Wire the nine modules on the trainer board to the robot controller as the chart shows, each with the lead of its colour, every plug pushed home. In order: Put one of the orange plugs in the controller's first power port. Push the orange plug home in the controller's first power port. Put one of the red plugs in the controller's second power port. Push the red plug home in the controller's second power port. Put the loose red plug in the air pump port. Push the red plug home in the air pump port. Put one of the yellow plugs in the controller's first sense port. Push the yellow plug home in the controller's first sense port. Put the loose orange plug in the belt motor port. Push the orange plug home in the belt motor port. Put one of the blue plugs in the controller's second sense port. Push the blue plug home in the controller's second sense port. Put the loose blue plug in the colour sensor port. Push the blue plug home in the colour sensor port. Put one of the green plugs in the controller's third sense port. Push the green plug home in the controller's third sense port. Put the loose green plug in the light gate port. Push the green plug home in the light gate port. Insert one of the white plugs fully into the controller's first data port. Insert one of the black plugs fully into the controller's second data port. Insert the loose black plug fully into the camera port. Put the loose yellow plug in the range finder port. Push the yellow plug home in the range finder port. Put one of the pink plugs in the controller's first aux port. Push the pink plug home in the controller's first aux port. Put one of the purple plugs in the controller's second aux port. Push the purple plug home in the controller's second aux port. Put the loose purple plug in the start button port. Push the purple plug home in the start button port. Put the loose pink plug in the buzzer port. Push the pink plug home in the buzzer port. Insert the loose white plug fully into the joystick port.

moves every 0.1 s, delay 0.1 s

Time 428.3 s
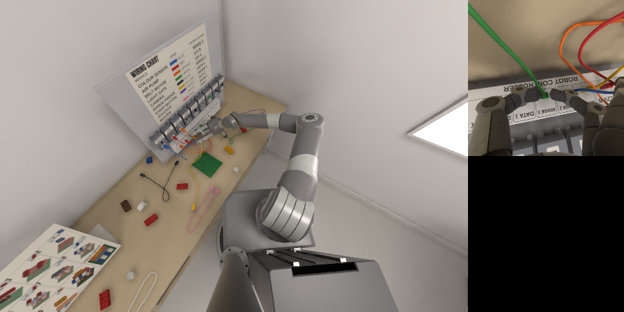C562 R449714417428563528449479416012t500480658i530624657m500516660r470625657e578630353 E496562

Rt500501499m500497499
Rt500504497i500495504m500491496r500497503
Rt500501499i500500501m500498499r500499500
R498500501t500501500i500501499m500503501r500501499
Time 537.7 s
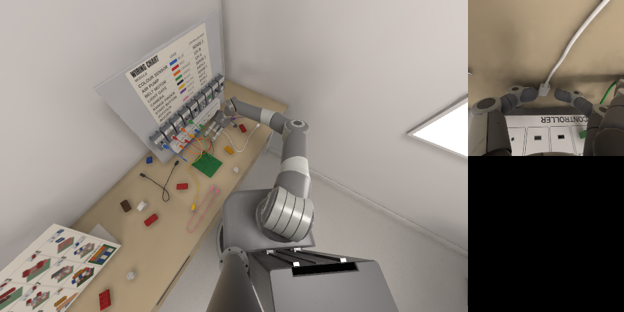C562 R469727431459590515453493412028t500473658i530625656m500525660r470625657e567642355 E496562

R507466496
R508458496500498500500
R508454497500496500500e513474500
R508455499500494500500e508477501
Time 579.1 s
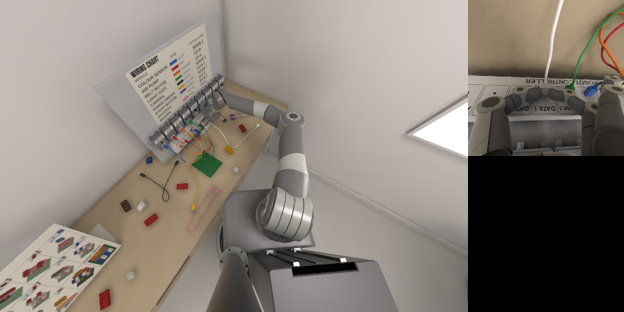C562 R451710430455588519451494413009t500481658i530613666m500513660r470626655e560634359 E496562

R497501501502501499500
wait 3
R498501501
hold
R498502501
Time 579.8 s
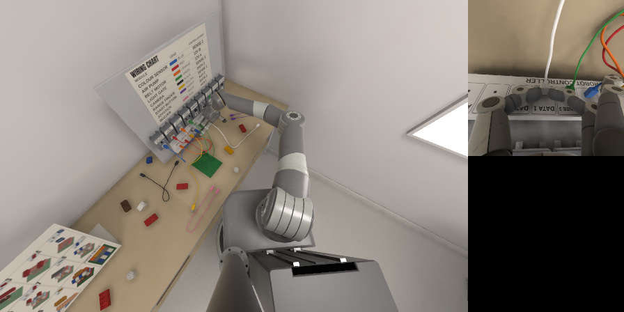C562 R451710430456588520451496413009t500481658i530613666m500513661r470626655e560634359 E496562

R498503501
hold
R498503501
hold
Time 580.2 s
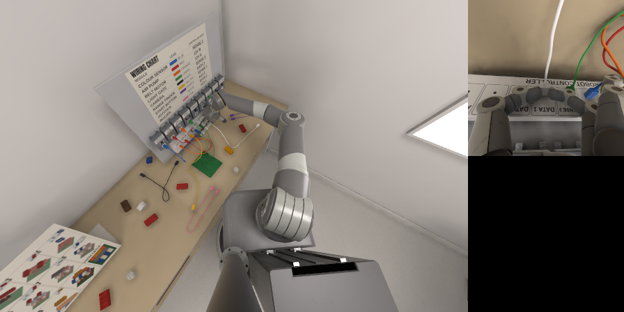C562 R451711430456588520452496413009t500481658i530613666m500513661r470626655e560634359 E496562

hold
hold
hold
Re497488503
Re496476505
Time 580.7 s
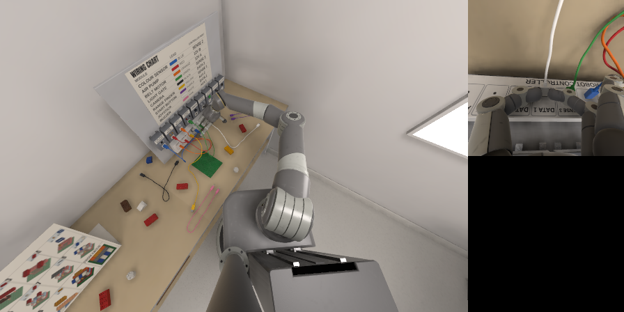C562 R451711430456588520451496413009t500481658i530613666m500513661r470626655e560634359 E496562

Re495473505
Re494476504
Re493475503
R498501500
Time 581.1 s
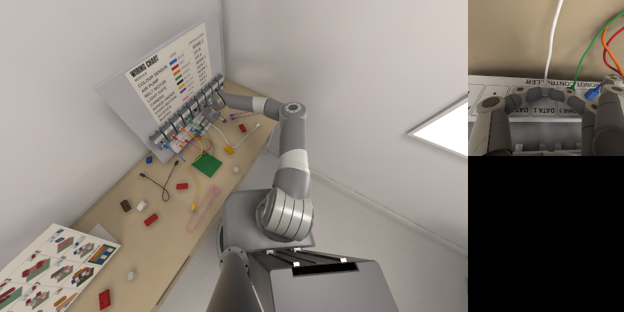C562 R451711430456588520451496413009t500481658i530613666m500513661r470626655e559624361 E496562

hold
Rt500501500i500512490m500495497r500499501
R498501501t500492499i500515487m500512499
Rt500491500i500514487m500515499r500499501
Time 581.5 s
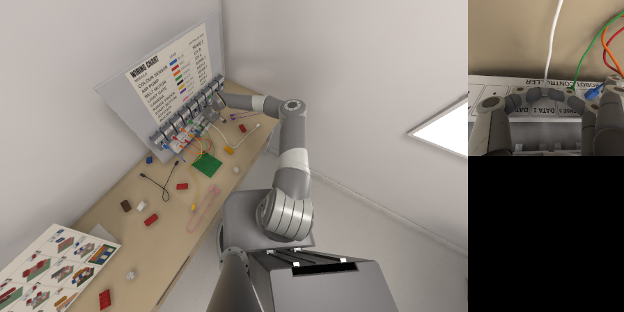C562 R451711430456588520451496413009t500480658i530618663m500513660r470626656e558620361 E496562

R499500500i500507493m500514500
Rt500497500i500502498m500504501r500499501
R501500500i500499500m500499501
R501500501t500501500r500499501
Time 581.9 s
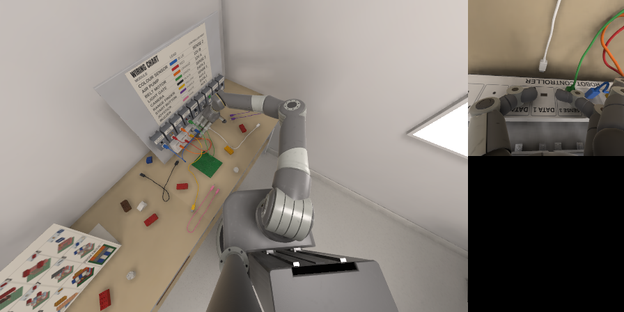C562 R451711430456588521451496413030t500473658i530624658m500526660r470625656e558620361 E496562

R503500500501501503500i500503497m500498500
R505501498501502508500i500503497
R507503496501503515500i500503497r500499501e522488494
R509505494502503522500i500503497e535501488
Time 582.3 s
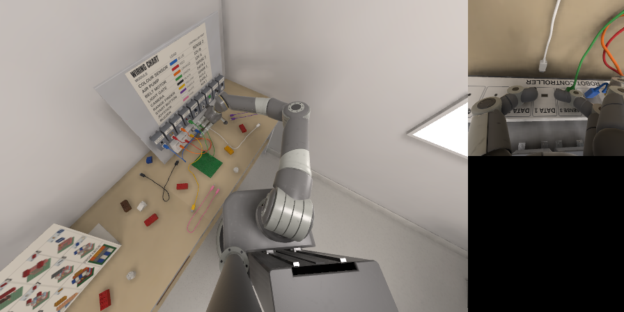C562 R452711429450583522450493414027t500474658i530620661m500524660r470625657e562622360 E496562

R510506494503504522500i500503497e542534482
R509509493502504519500i500503497e538548479
R505505497501502513500e523534484
Ri500506494e508517493
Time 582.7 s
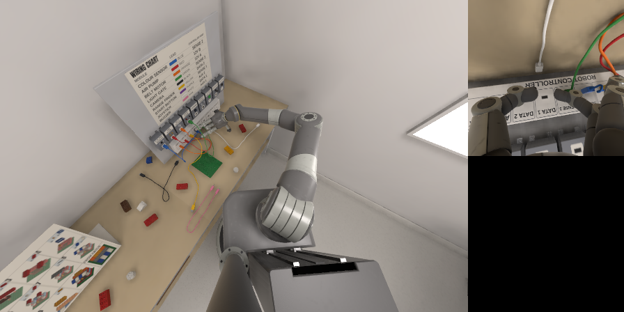C562 R455714427430565528449480417027t500474658i530618663m500524660r470624657e576630354 E496562

Rr500500499
hold
Rr500501499
hold
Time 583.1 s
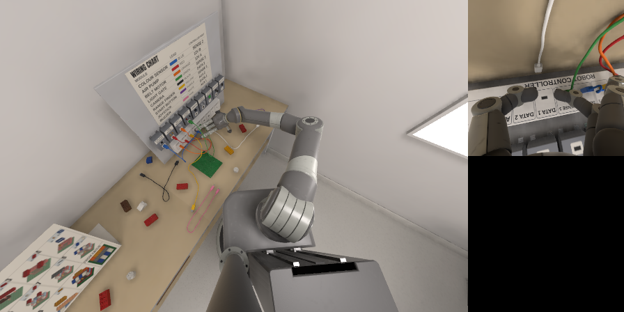C562 R455714427428563528449479416027t500474658i530619662m500524660r470624657e579634352 E496562

R501500499
R504500499
R509501498501499499500
R515502496501495498500
R519504496501491496500
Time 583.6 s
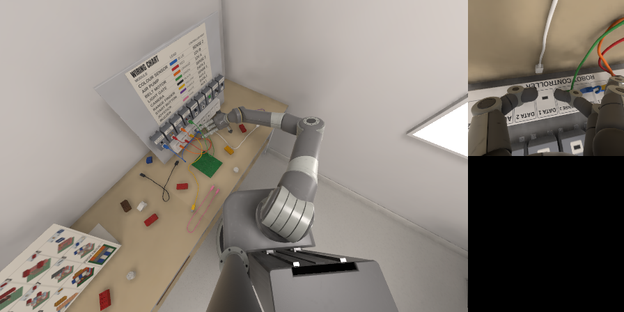C562 R457714427428564528450480416027t500474658i530619662m500524660r470625657e580634351 E496562

R519506496501488494500
R516507497501487493500
R511506498500489494500
R506504499500492496500
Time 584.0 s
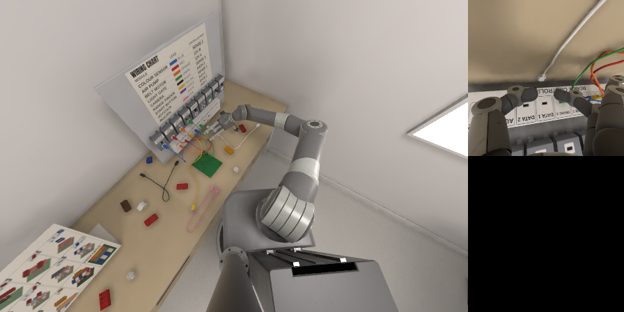C562 R465717425430569518463486408027t500474658i530619662m500524660r470625657e583636349 E496562

R502502500500496498500
hold
hold
R496503502500499500500
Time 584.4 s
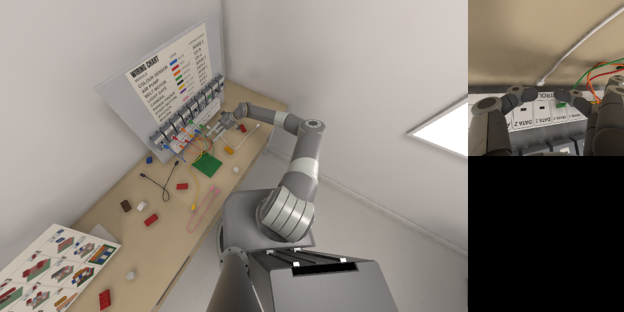C562 R467718424431571512469487406027t500474658i530619662m500524660r470625657e581636350 E496562

R491507503
R484513505500499500500
R480516507
R478517507500499500500
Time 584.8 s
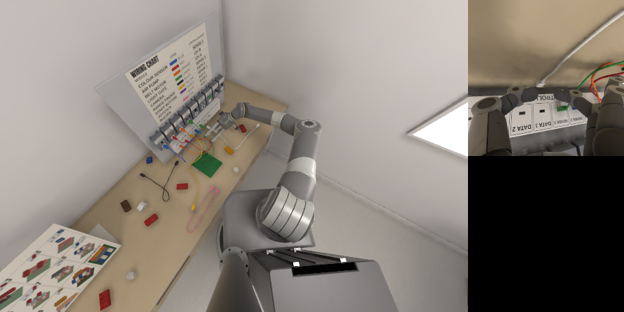C562 R463721426431571511471487405027t500474658i530619662m500524660r470625657e577639352 E496562

R479515507e476513506
R485512504e483511503
R491507502501500500500e490507502
R496504502i500503497
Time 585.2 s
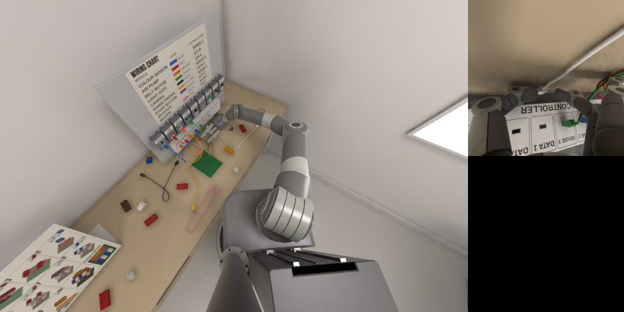C562 R455728428431571510472486405027t500474658i530620661m500524660r470625657e567644354 E496562

R498504501i500504496
Ri500504495
Ri500505495r500499501
R499503500i500506494
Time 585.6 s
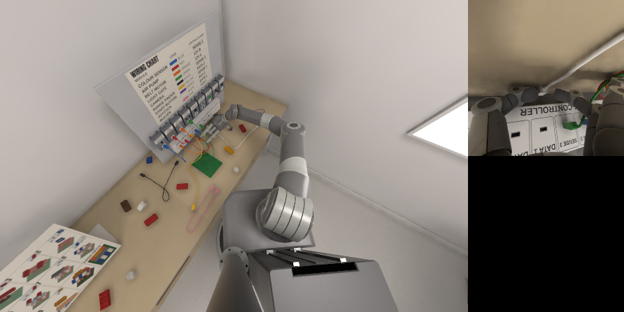C562 R454728429430571509473486405027t500474658i530622660m500524660r470625656e565645355 E496562

Ri500506493
Rt500499501i500506493
Ri500506492
Ri500506492
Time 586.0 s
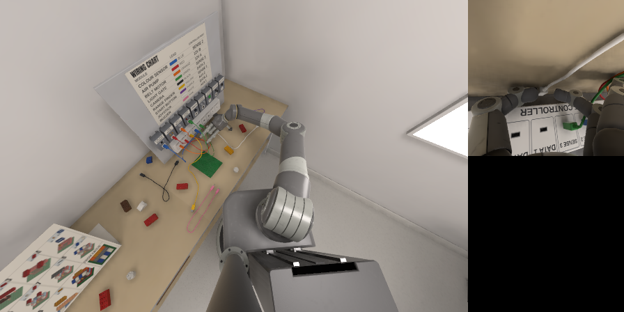C562 R453728429431571510472487405026t500474657i530624658m500524660r470625656e565645354 E496562

Rt500500501i500505494m500498500r500499501
Rt500504501i500501499m500495500
Ri500500499m500495500
R500502499i500499500m500495500
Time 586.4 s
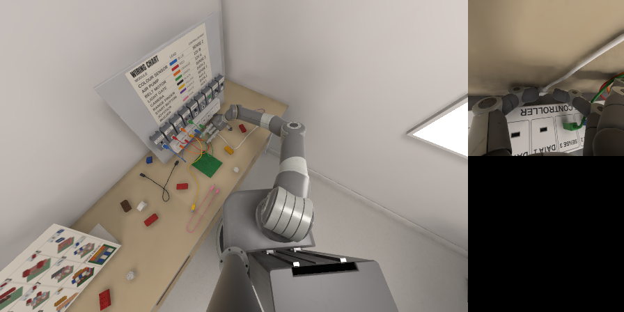C562 R453728429431571510472487405022t500476658i530625657m500521660r470625657e565645354 E496562

Rt500503500m500495500
Rt500503500i500501499m500495500
Rt500504500m500495500
Rt500504500m500495500
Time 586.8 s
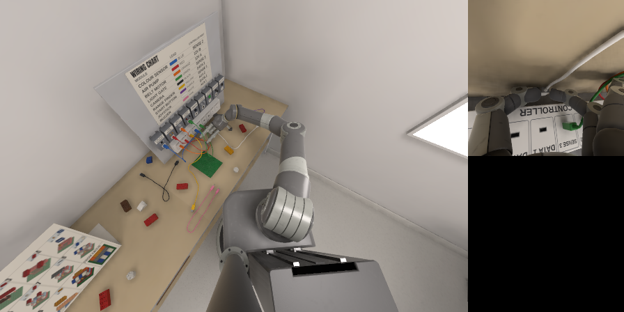C562 R453728429431571510473486405012t500480658i530623658m500515660r470624657e565645354 E496562

Rt500500499m500498499
Rt500503498i500499500m500493496r500497503
Rt500504498i500498502m500492496r500495504
Rt500505498i500497503m500492496r500495504
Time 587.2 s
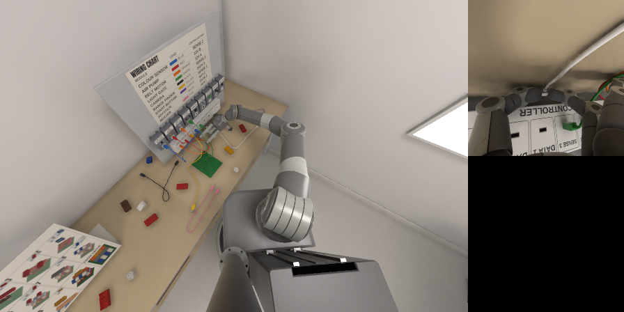C562 R453728429430571510473486405010t500481658i530623659m500514660r470624658e565645354 E496562

Ri500496503m500491495r500496503
Rt500506497m500490495r500494504
Ri500495504r500494505
Rt500507496i500492506m500489494r500494504
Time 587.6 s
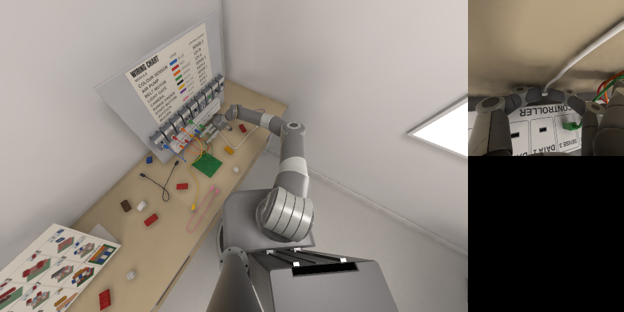C562 R453728429430571510472486405010t500481658i530623658m500514660r470617663e565645355 E496562

Rm500488493r500496503
R503501499
R506498497t500509496m500486493r500497502
R512494494t500509495i500492506m500486492
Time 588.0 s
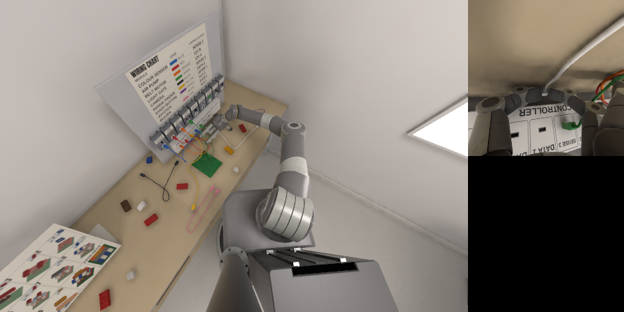C562 R454728428431571510472486405010t500481658i530620660m500513660r470613666e566645354 E496562

R517490490t500510495i500493505m500485492r500497502
R521486487i500493505m500484491r500497502
R523483485t500511494i500494504m500483490r500496502
R523483485i500493505m500482490r500493504
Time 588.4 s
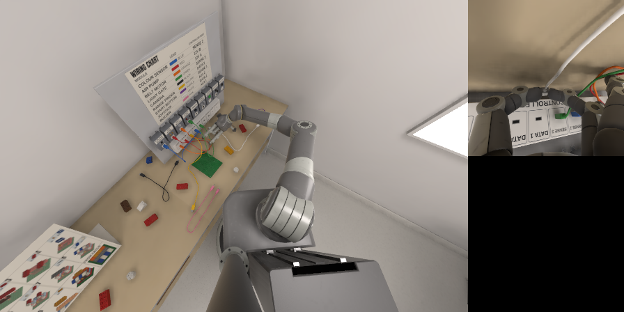C562 R462723423431571511472487405009t500481658i530612667m500513661r470609669e575641352 E496562

R522484486t500512493i500492505m500481489r500492504e525490489
R515490490i500492505m500481488r500494504e516496492
R506496496t500513493i500494503m500480488r500497502
Ri500496502r500498501
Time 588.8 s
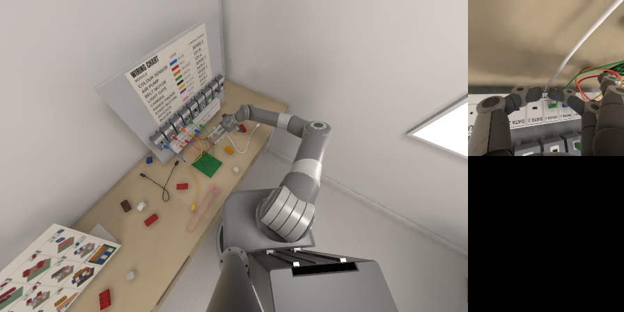C562 R469718419431571511472488405009t500481659i530603673m500513661r470601673e586636348 E496562

R499500500t500510495i500495502m500484491r500496502
Ri500495502m500485492r500495502
Ri500505497m500485491r500505497
Ri500516491r500516491
